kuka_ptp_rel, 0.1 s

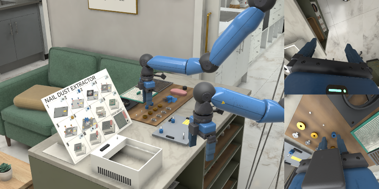R joints 50 28 64 0 -91 -47, 412 -615 55, -1 0 -100, -6 -100 0, 34. L joints -22 24 88 0 -111 22, 532 31 153, 0 0 -100, 0 100 0, 94. Torso joints 829. Base. Camera 1209 930 864, -41 -82 -40, -89 45 -2

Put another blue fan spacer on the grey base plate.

R: PTP_REL {A1 0.14, A2 0.43, A3 -1.29, A4 0.00, A5 0.85, A6 -0.14}
